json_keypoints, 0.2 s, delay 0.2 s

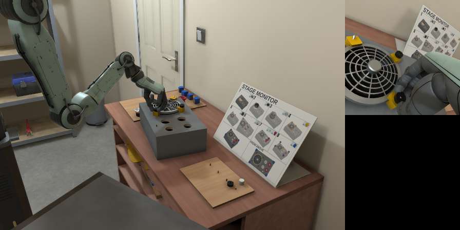R 558 50 162, 1 0 -100, 77 -63 1, 12, tips 11 41 147, 31 70 149, 9 73 150, -13 50 69. Base. Camera -69 -1046 747, 49 75 -45, 83 -56 -2
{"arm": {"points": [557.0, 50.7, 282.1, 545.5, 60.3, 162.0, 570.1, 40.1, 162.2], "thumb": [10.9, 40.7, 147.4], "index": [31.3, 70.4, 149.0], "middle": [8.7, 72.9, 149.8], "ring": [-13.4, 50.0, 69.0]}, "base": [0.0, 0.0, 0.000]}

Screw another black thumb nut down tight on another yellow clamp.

{"arm": {"points": [557.6, 49.8, 282.1, 552.5, 57.9, 162.0, 563.1, 40.4, 162.1], "thumb": [29.3, 72.6, 135.2], "index": [28.6, 58.3, 144.0], "middle": [6.6, 55.4, 141.3], "ring": [-13.5, 51.4, 67.6]}, "base": [0.1, 0.0, 0.000]}
